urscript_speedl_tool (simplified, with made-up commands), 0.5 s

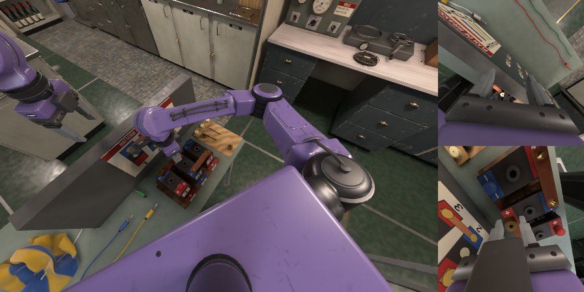R -173 519 236, 0 100 -1, 63 -1 -77, 36. L -384 342 245, 0 100 0, 2 0 100, 66. Base. Head -27 62. Camera 665, 0 88 47, 100 0 0

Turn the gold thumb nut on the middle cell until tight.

right: speedl(in_tool([0.000, 0.000, 0.000, -0.01, 0.01, 1.95]), a=5)
right: rq_move(222)
left: speedl(in_tool([0.000, 0.000, 0.000, 0.00, 0.00, 0.00]), a=5)
left: rq_move(76)
set_base([0.000, 0.000, 0.000])
set_head([0.00, 0.00])
